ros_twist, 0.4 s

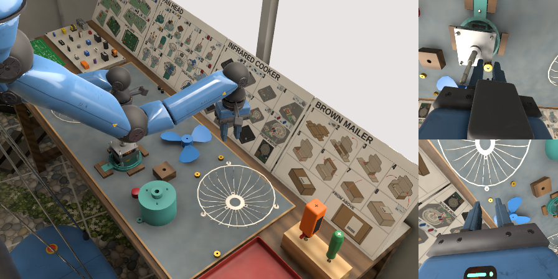R 622 -305 189, -1 0 -100, -93 36 1, 31. L 411 -21 102, 0 0 -100, 7 100 0, 23. Base. Camera -72 -1022 1131, 46 55 -70, 78 -62 3

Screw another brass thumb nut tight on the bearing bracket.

right_twist: {linear: {x: 0.000, y: 0.000, z: 0.000}, angular: {x: 0.00, y: 0.00, z: 0.00}}
right_gripper: {position: 0.031}
left_twist: {linear: {x: 0.001, y: 0.000, z: 0.001}, angular: {x: 0.00, y: 0.00, z: 2.14}}
left_gripper: {position: 0.023}
cmd_vel: {linear: {x: 0.000, y: 0.000}, angular: {z: 0.000}}
